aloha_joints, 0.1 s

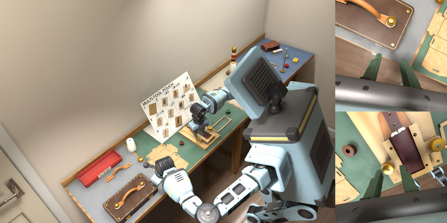R joints 108 6 -83 78 -101 94 100, 521 27 881, 1 0 -100, -47 -88 0, 36. L joints 98 76 -67 104 -103 77 28, 531 454 931, 35 0 -94, 0 -100 0, 41. Torso joints 394. Base. Camera -91 1047 2213, 46 -57 -68, -83 -55 -11
[1.717, 1.320, -1.169, 1.821, -1.805, 1.347, 0.497, 0.37, 1.892, 0.100, -1.451, 1.369, -1.758, 1.639, 1.739, 0.33, 0.394, 0.000, 0.000, 0.000]

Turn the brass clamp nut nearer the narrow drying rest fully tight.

[1.717, 1.320, -1.169, 1.821, -1.805, 1.346, 0.497, 0.37, 1.909, 0.131, -1.467, 1.405, -1.732, 1.635, 1.334, 0.33, 0.394, 0.000, 0.000, 0.000]
